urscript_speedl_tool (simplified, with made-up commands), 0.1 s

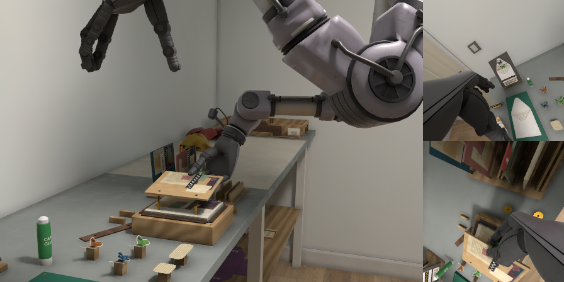R -43 293 1124, -64 23 -73, -3 94 33, 0, tips 16 39 123, 21 53 126, 5 51 125, -11 49 122, -28 47 108. L -113 14 694, 0 100 0, 100 0 -3, 96, tips 15 12 123, 26 -105 124, 5 -106 125, -16 -106 122, -40 -102 103. Base. Camera 407, 0 18 98, 100 -1 0

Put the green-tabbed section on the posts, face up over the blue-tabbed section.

right: speedl(in_tool([-0.011, 0.029, 0.017, 0.07, 0.00, 0.02]), a=5)
right: rq_move(254)
right: set_thumb([0.000, 0.000, 0.000])
right: set_index([0.000, 0.000, 0.000])
right: set_middle([0.000, 0.000, 0.000])
right: set_ring([0.000, 0.000, 0.000])
right: set_little([0.000, 0.000, 0.000])
left: speedl(in_tool([0.000, 0.000, 0.000, 0.00, 0.00, 0.00]), a=5)
left: rq_move(0)
left: set_thumb([0.000, 0.000, 0.000])
left: set_index([0.000, 0.000, 0.000])
left: set_middle([0.000, 0.000, 0.000])
left: set_ring([0.000, 0.000, 0.000])
left: set_little([0.000, 0.000, 0.000])
set_base([0.000, 0.000, 0.00])
